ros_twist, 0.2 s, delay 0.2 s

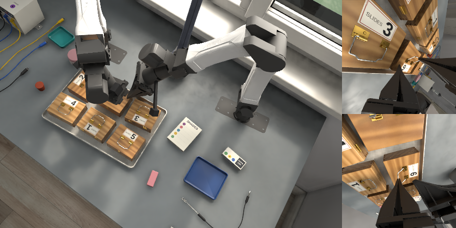R 259 -139 68, -6 31 -95, -99 8 9, 1. L 216 -88 49, 26 -62 -74, 29 -68 67, 0. Camera 597 158 913, -41 -9 -91, -43 90 10

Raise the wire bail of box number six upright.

right_twist: {linear: {x: -0.038, y: 0.003, z: 0.013}, angular: {x: 0.03, y: 0.00, z: 0.01}}
right_gripper: {position: 0.000}
left_twist: {linear: {x: 0.000, y: 0.000, z: 0.000}, angular: {x: 0.00, y: 0.00, z: 0.00}}
left_gripper: {position: 0.000}
